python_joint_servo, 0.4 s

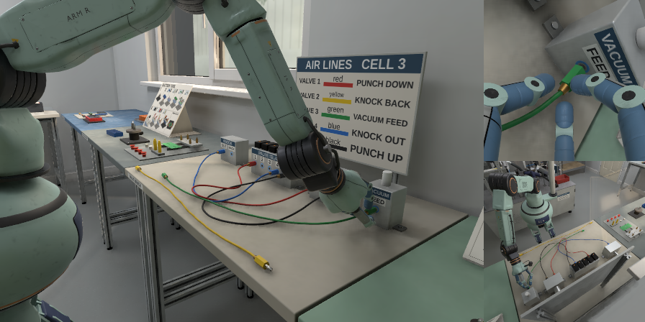R joints 36 53 93 -60 -37 96, 594 -321 47, 78 1 -62, 29 -89 36, 20, tips 0 -19 147, 13 8 147, -18 10 147. Torso joints 274. Base. Camera -2 -705 349, 55 79 -28, 82 -57 0
arm.servo_j([0.636, 0.933, 1.630, -1.045, -0.644, 1.671])
arm.gripper.move(0.020)
arm.move_thumb(0.000, -0.019, 0.147)
arm.move_index(0.013, 0.008, 0.147)
arm.move_middle(-0.018, 0.010, 0.147)
torso.move(0.274)
base.move(0.000, 0.000, 0.000)

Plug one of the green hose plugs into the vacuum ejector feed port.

arm.gripper.move(0.000)
arm.move_thumb(0.000, -0.008, 0.147)
arm.move_index(0.014, 0.008, 0.146)
arm.move_middle(-0.008, 0.004, 0.147)
